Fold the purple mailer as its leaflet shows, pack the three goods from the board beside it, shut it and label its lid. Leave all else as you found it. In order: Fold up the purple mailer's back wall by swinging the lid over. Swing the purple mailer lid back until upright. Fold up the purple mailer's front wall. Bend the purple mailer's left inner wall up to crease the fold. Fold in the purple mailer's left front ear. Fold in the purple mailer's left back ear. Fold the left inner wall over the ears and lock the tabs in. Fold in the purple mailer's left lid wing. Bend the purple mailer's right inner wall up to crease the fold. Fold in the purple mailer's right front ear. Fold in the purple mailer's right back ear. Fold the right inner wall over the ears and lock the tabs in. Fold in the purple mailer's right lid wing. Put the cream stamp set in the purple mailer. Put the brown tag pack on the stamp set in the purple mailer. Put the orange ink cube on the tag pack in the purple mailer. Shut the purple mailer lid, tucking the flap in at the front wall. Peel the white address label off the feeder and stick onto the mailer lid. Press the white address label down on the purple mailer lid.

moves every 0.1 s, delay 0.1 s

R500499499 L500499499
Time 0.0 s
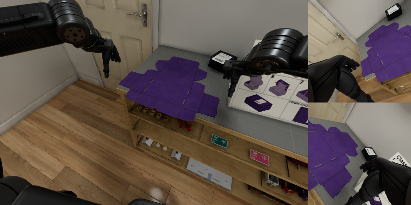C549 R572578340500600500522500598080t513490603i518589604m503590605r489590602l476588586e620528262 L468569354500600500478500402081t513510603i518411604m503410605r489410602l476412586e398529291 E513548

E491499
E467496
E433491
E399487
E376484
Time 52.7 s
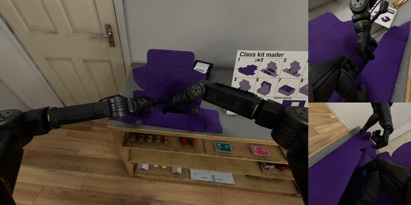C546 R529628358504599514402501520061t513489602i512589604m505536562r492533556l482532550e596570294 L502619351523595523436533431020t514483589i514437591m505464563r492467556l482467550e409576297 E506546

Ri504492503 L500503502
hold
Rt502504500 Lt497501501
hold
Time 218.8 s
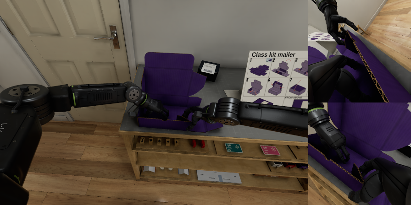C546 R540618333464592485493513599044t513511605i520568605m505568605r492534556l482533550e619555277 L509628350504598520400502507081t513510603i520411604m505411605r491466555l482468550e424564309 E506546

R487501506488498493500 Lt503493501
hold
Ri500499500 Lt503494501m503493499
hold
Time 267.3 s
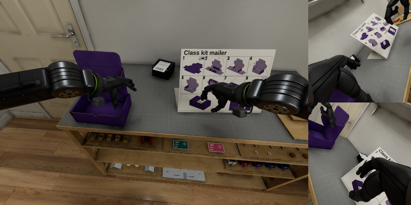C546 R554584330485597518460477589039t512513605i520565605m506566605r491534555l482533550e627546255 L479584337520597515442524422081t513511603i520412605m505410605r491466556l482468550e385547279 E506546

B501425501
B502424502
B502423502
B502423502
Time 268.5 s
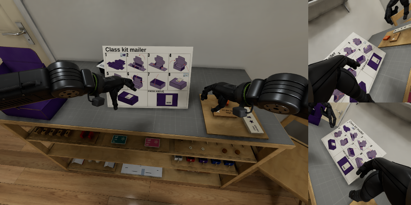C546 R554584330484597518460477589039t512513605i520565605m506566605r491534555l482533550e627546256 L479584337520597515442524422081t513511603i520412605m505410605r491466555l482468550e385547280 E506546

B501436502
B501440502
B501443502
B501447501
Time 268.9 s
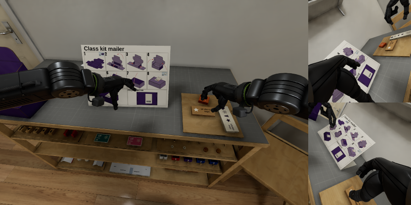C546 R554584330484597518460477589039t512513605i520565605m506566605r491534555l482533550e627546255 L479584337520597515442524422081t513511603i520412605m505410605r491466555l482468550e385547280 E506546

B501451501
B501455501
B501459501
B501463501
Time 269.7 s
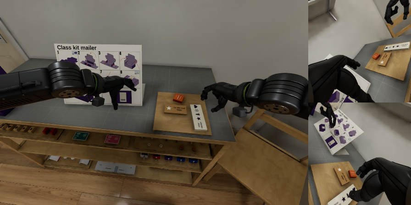C546 R554584330484597518460477589039t512513605i520565605m506566605r491534555l482533550e629546255 L479584337520597515442524422081t513511603i520412605m505410605r491466556l482468550e387547279 E506546

B501489500
B500494500
L498500500500500500500
hold
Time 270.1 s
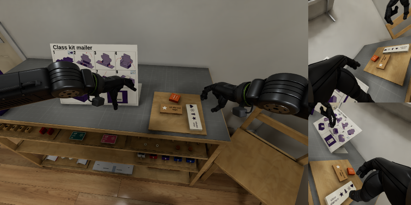C546 R554584330484597518460477589039t512513605i520565605m506566605r491534555l482533550e630546255 L479584337520597515442524422081t513511603i520412605m505410605r491466556l482468550e388547279 E506546

hold
hold
hold
R500501502499496500500t500498500i500502500m500502500 L506501502499498500500t500496501i500502500m500502500
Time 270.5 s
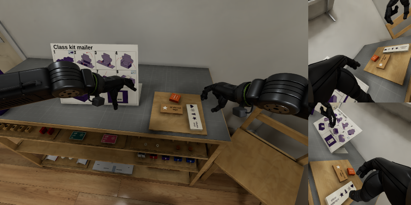C546 R554584330484597518460477589039t512513605i520565605m506566605r491534555l482533550e630546255 L479584337520597515442524422081t513511603i520412605m505410605r491466555l482468550e389547279 E506546

R500502504498491499500t500492500i500508500m500507500 L513502505498496500500t500493501i500505500m500505500
R500504508496486498500t500487500i500513500m500513500 L521503509497494500500i500504500m500505500
R501505511495482498500t500487500i500512500m500512500 L527505512496492500500i500500499m500505500
R500506513495480498500 L533506514495490500500i500498498m500504500
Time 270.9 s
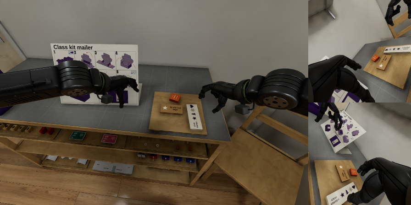C546 R554585331484598514450480584059t512504605i520576606m506575605r491534555l482533550e630545256 L483585339519597513446522419075t513505604i520420607m505415605r491466556l482468550e392547284 E506546

R500506513495478498500 L536508515495489500500i500497498
R500507513495478498500 L538508516495488499500t500501500i500494499m500502500
R500507513495478498500 L538509517495488499500t500489502i500501500m500508500r500500498l501499499e543498535
R499508513495478498500 L538510517495488499500t500500499i500498498m501500500r501500500l500500501
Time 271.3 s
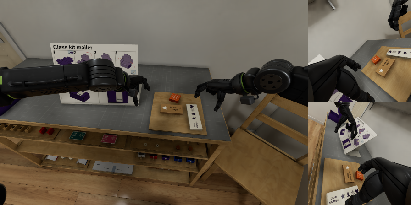C546 R554588336485599503430487570069t512498605i520580606m506580605r491534555l482533550e627545262 L495588345518598509457516411073t513503605i520418606m505419605r491466555l482467550e403547296 E506546

R499508513495478499500 L538511517495489500500t500502499i500500499r500500501l500500501
R499510512495478499500 L538512516495489500500t500496500i500499500m500501500r500500499l501500500
R499511512495478498500e480507529 L537514516495489500500t500502499i500499500m500498500r499500500l501500500
R498513512495478498500e478505529 L536516516495489499500m500498500
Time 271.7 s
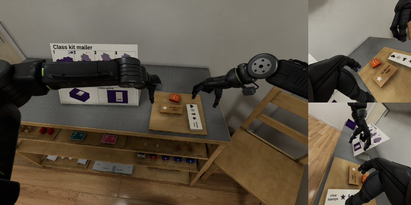C546 R554591340487599493414492551070t512498605i520580606m506580605r491534555l482533550e622548270 L508592351517598505470510405067t513499606i520418606m505421605r492466555l482467550e418546306 E506546

R498514513495478498500e474507532 L535518515495489499500r500500501
R498516513495478498500 L533520514495490499500
R498519513496479498500 L530523513495490500500t500501500
R498523511496480498500 L525524511496492500500
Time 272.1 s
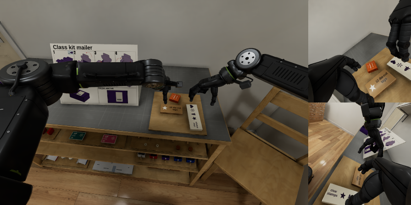C546 R554596345492598484404496527070t512498605i520580606m506580605r491534555l482533550e614551280 L521598356517599500482503402072t513502604i520418606m505418605r492466556l483467550e433550312 E506546

R498526510496482498500e468509527 L519525508498494500500
R498528507497486498500e472507522 L511523505499496499500e517512502
R498528504498490498500e478507515 L506520502
R499519501 L502512501
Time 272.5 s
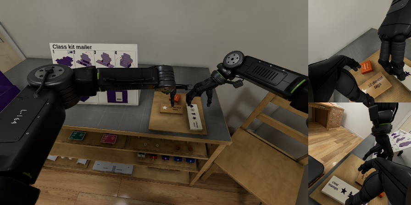C546 R554605348497597478400499507070t512498605i520580606m506580605r491534555l482533550e604554289 L527607359517599498489500401072t513503604i520418606m505418605r492466556l483467550e443554314 E506546

R499511499
hold
R500500499
hold
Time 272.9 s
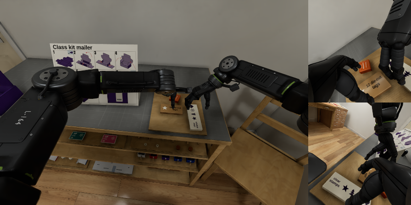C546 R553609348499597477400500504070t512498605i520580606m506580605r491534555l482533550e602556291 L528609359518598498489500401072t513503604i520418606m505418605r492466556l483467550e445556315 E506546

hold
hold
hold
R499498500
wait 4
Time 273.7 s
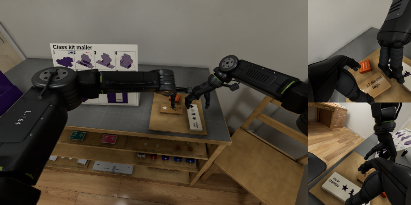C546 R553609349499597477400500504070t512498605i520580606m506580605r491534555l482533550e601556291 L528609359518598498489500401072t513503604i520418606m505418605r492466556l483467550e445556314 E506546

R500510497m500499500 L499510499500499500500
R501522497t500506501i500497500m500496500r500500499l500500499 L499522499
R501531496t500501500i499500500m500499500r501500500l501500500 L498532500
R501534497t500507500i500497500m500497500r500500499l500500499 L499534500500499500500
R500531497t500498499i500501500m500502500r500500501l500500501 L498531500e506515499
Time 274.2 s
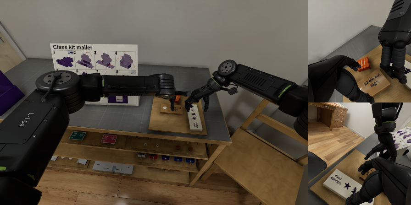C546 R554615348499597477400500504065t512501605i520579606m506578605r492534555l482533550e601559291 L527615360517598498490500400072t513503604i520418606m505418605r492466556l483467550e445559314 E506546

R500526498 L499526499
R499517498 L499517499
hold
hold
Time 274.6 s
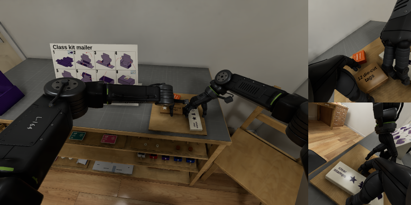C546 R554625348499597477400500504067t512500605i520579606m506579605r492534556l482533551e600564291 L527625360517598498491500400072t513503604i520418606m505418605r492466556l483467550e447564314 E506546

hold
Rl500500499
Rt500503500i500498500m500497500 Lt500497500i500501500m500503500
Rt500509500i500493500m500491500 Lt500491500i500507500m500508500
Rt500512500i500489500m500488500 Lt500488500i500510500m500512500
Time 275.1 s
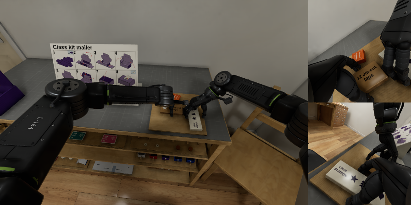C546 R554625348499597477400500504064t512501604i520578606m506578605r492534556l482533550e600564291 L527625360517598499491500400069t513501604i520419606m505420605r492466556l483467550e447564314 E506546

Rt500512500i500489500m500488500 Lt500488500i500510499m500512500
Rt501500500i500498500m499500500 Lt500490500i500509500m500511500
Rt501506500i500501500m499499500r500500499 Lt500498500i500498500m500501500
Rt501513499i500499500m500496499r500500497l501500498 Lt500491500i500499500m500502499r500500499l500500499
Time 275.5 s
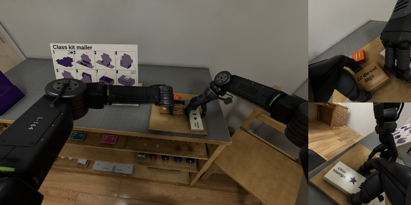C546 R554625348499597477400500504053t513506605i520571606m505571605r492534556l482533550e600564291 L527625360517598499491500400052t513494605i520429606m506429606r492466556l483467550e447564314 E506546

Rt500517499i500495500m500493499 Lt500485499i500503500m500505499r500500497l500500498
Rt500514499r500500497l501500498 Lt500484499i500507500m500508499
Rt500515498i499492499m500490498l501500498 Lm500510498r500500498l501500498
Rr500500498 L499498499t501485498i499508499r500500498l501500498
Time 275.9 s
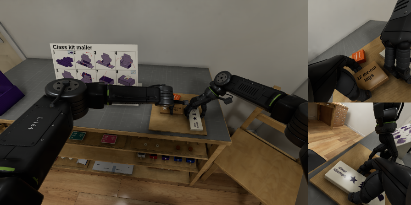C546 R554625348499597477400500504050t513509605i520572606m505572605r492534553l482533547e600564291 L527625360517598499491500400051t513491605i520428606m506428605r492466553l482467548e447564314 E506546

Rr500500498l500500498 L498489498r500500498
R500497499r500500498l500500498 L497477498r500500498l500500498
R500487499 L491461496500501500500
R500474498500502500500t501516499r500500498l500501498e505484499 L485451495500503500500i500506500r500500498l500500498
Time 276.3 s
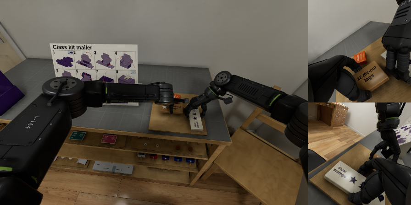C546 R554625348499597477400500504050t512508604i520571605m505571605r492533550l482533545e600564291 L527621359517598499491500400051t513492604i519429605m506429605r492466551l483467546e446563314 E506546

R501460496500506500500 L477450492500504500500
R502452494500510500500 L470456490500505500500
R504453492500514500500r500501499l500501499 L460465486500506500500r500499498l500499499
R505459491500517500500 L451473483500508500500
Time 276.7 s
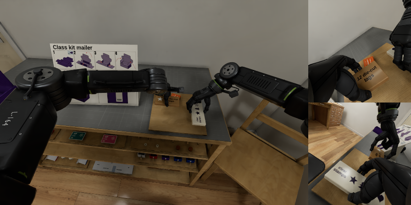C546 R555612347497597478401500511050t512508605i520571605m505571605r492534549l482534543e604558289 L519606357517598498486501401051t513492604i520428605m506429605r492467549l482467544e437555313 E506546

R506469490500519500500 L442481480499509500500
R507477489500521500500 L436486478499511500500
R507484488500522500500t500516498r499501499e522486477 L433490477499511500500e437489462
R508488488500523501500 L432493477500511500500m499509499r499499499l500499499
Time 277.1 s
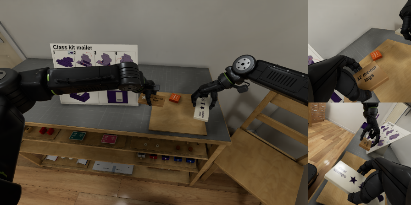C546 R557602344493598479406500534050t512508605i520571605m505571605r492534548l482535543e613552282 L500599351517598496476500403051t513492604i520428605m506429605r492466548l482466544e418552306 E506546

R508491488500523501500 L433495477500511500500
R508493488500523500500 L435496478500511500500
R508494488499523500500 L441498480499510501500
R508495488500523500500 L451499483499508501500
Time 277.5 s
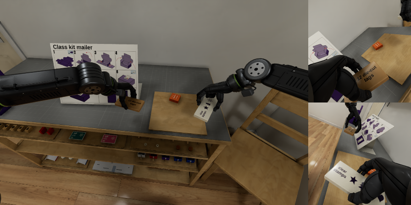C546 R560599340487598482419500558050t512508604i520571605m506571605r491535547l482535543e621548273 L478597343517598494463501407051t513492604i520428605m505429605r491465547l482465543e397549290 E506546

R508496488500523500500 L468499489
R508496488500523500500 L485499494500503500500
R508496488500523500500e510491480 L496499498500501500500
R508497488500523500500e509489480
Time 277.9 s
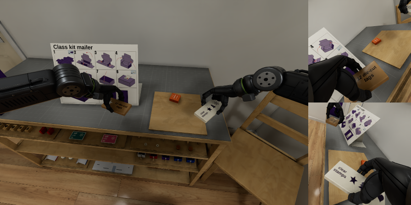C546 R562598337483598486437500578050t512508604i520571605m506571605r491535547l482535543e626545265 L468597340516598493458500409051t513492604i520428605m505429605r491465547l482465543e389550279 E506546

R507498488500523500500
R507498487500523500500
R507498487500523500500
R507498488500522500500
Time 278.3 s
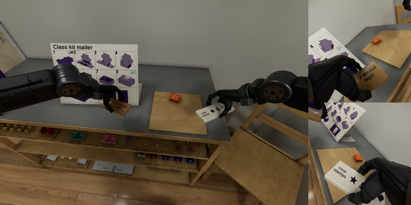C546 R565597333480598492461500592050t512508604i520571605m506571605r491535547l482535543e629542258 L468597340516598493458500409051t513492604i520428605m505429605r491465547l482465543e389550279 E506546

R507499490500520501500 L500500499
R505499492500517501500
R503499494500512500500
hold
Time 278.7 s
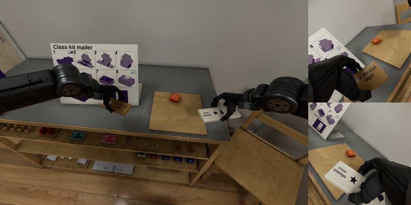C546 R567597330478597497483500599050t512508604i520571605m506571605r491535547l482535543e631543253 L468597340516598493458500409051t513492604i520428605m505429605r491465547l482465543e388550279 E506546

hold
R500499499
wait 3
R500500499
R500500498
hold
hold
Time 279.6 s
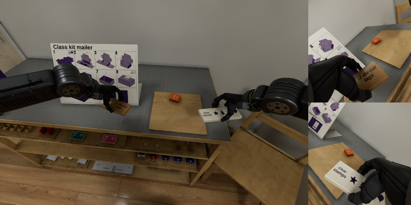C546 R567597330478598497486500599050t512508604i520571605m506571605r491535547l482535543e631543253 L468597340516598493458500409051t513492604i520428605m505429605r491465547l482465543e389550279 E506546

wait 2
B500502500
B500507500
B500512500
Rt502516498r500501500 B499518499
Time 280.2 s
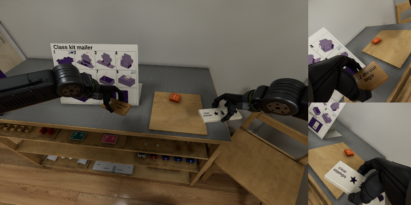C546 R567597330478597497486500599050t512508604i520571605m506571605r491535547l482535543e630543253 L467597340516599493458500409051t513492604i520428605m505429605r491465547l482465543e388550279 E506546

B499523499
Lt499484498r500499500 B499528499
B499532500
B499536499
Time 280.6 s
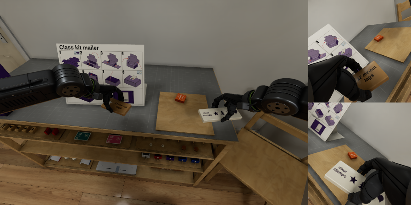C546 R567597330478597497486500599050t513508604i520571605m506571605r491536547l482535543e631543253 L467597340516599493458500409051t513492604i520428605m505428605r491465547l482465543e388550279 E506546

B499541499
B499545499
B498549499
Lt501485498m500509498 B498553499
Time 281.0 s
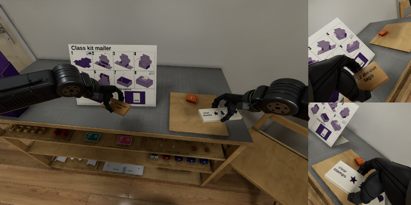C546 R567597330478597497486500599050t513508604i520571605m506571605r491536547l482535543e630543253 L467597340516599493458500409051t512492604i520428605m505428605r491464547l482465543e388550279 E506546

R499499499 B498557498
B499561498
Rt500516498i500493500 B499564498
B498566499
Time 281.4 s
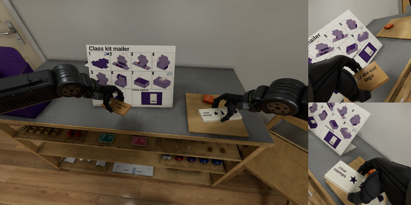C546 R567597330478597497486500599050t513508604i520571605m506571605r491536547l482535543e631543253 L467597340516599493458500409051t512492604i520428605m505429605r491464547l482465543e388550279 E506546

B498568499
Lt502484499m500509499 B498571498
B498573498
B497574498
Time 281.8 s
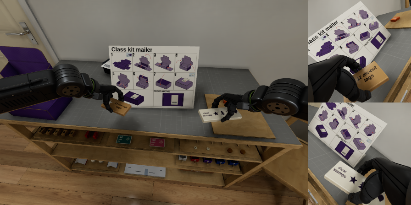C546 R567597330478597497486500599050t513508604i520571605m506571605r491536547l482535543e631543253 L467597340516599493458500409051t512492604i520428605m505429605r491464547l482465543e388550279 E506546

B498575498
B498577498
B498577498
B497577498
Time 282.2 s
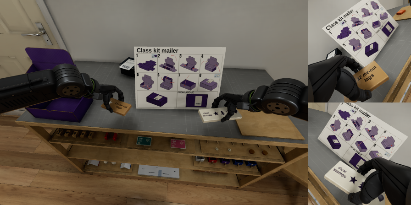C546 R567597330478597497486500599050t512508604i520571605m506571605r491536547l482535543e631543253 L467597340516599493458500409051t513492605i520428605m505428605r491464547l482465543e388550279 E506546

B498577498
B498576498
B498575498
B497574498
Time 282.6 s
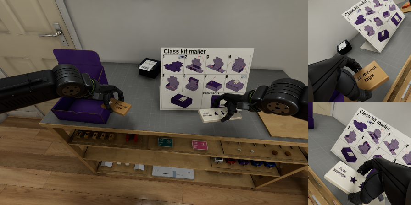C546 R567597330478598497486500599050t512508604i520571605m506571605r491536547l482535543e631543253 L468597340516598493458500409051t513492605i520428605m505428605r491464547l482465543e389550279 E506546

B498573499
B498571499
B498569498
B498566498
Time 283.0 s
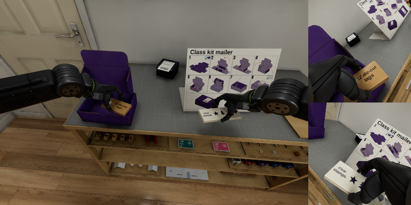C546 R567597330478598497486500599050t512508604i520571605m506571605r491536547l482535543e631543253 L468597340516598493458500409051t513492605i520428605m505428605r491464547l482465543e389550279 E506546

B498563498
B498560499
B498556499
B499553499
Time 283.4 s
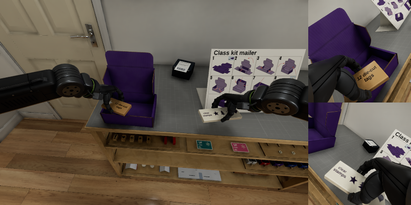C546 R567597330478598497486500599050t512508604i520571605m506571605r491536547l482535543e628543253 L468597340516598493458500409051t513492605i520428605m505428605r491464547l482465543e386550279 E506546

B499549498
B499545498
B498541499
B499536500
